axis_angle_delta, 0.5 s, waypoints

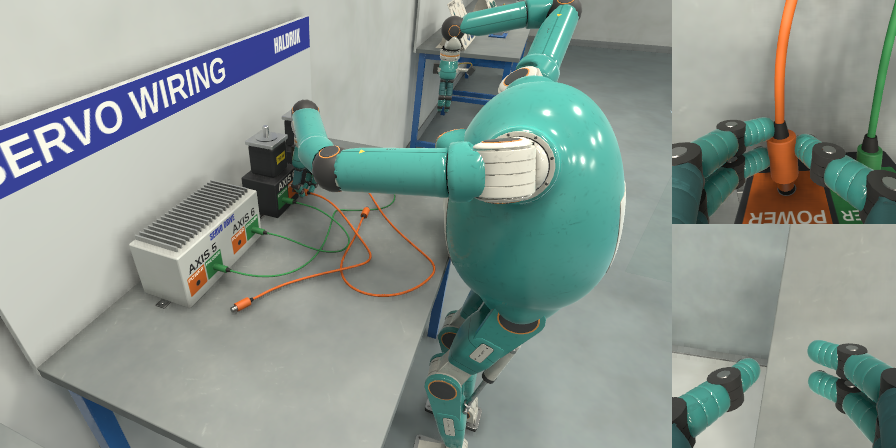R 269 -469 193, 0 0 -100, -23 97 0, 32, tips 0 -25 146, 12 24 147, -12 24 146. L 550 -1 53, 6 -2 -100, 12 99 -1, 12, tips 0 15 145, 12 -14 146, -12 -15 147. Base. Camera 20 980 699, 33 -75 -57, -92 -40 0

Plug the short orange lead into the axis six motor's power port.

right position: 0.0 0.0 0.0; gripper: 3.2; thumb: 0.0 0.0 0.0; index: 0.0 0.0 0.0; middle: 0.0 0.1 0.0
left position: 0.2 0.1 -0.1; rotation: 0.02 -0.18 -0.98 0.5; gripper: 0.0; thumb: 0.0 -1.5 -0.7; index: 0.0 1.0 -0.4; middle: 0.0 1.5 -0.6
base: 0.0 0.0 0.0
